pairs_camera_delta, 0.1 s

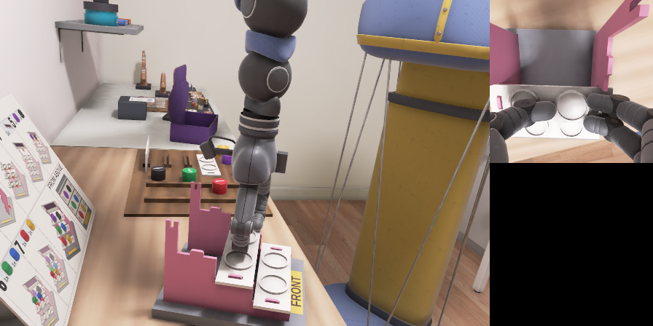R 0 121 646, -11 94 33, 15 -31 94, 35, tips 0 -30 159, 15 28 160, -15 27 159. Base. Camera 1198, 10 -94 -34

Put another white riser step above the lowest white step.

position x=+0 y=+2 z=+2 rotation rx=-0.3 ry=-0.1 rz=+0.0 grip=-15 thumb thumb_x=+0 thumb_y=+10 thumb_z=-5 index index_x=+0 index_y=-7 index_z=-2 middle middle_x=+0 middle_y=-5 middle_z=-1 | base forward=+0 left=+0 turn_left=+0.0
